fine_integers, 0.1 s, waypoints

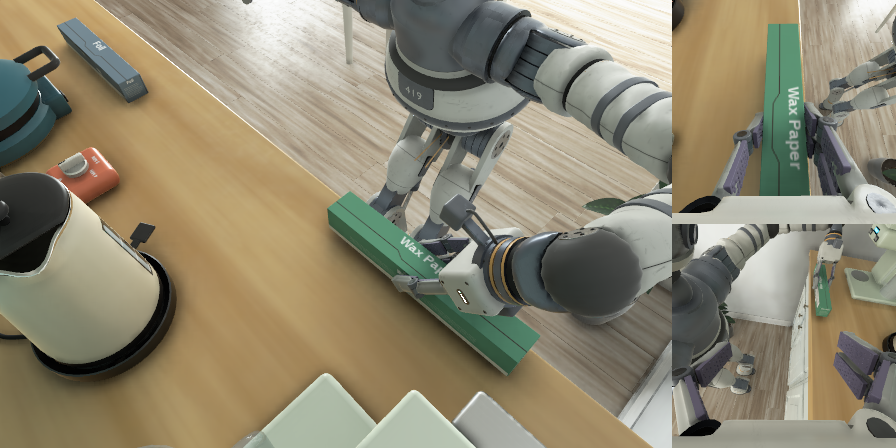R 284 -100 1133, -2 79 -61, 99 11 11, 120. L 426 303 957, 1 -65 -76, -100 -1 -1, 44. Camera 675 460 1449, -36 -47 -81, -74 68 -6
28382,-10005,113341,-15456,-18235,-8739,11996,42597,30285,95703,18190,-18123,6823,4437

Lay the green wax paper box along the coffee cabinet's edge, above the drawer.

28371,-10011,113343,-15456,-18241,-8735,12000,42440,30609,95537,18288,-18085,6738,4225
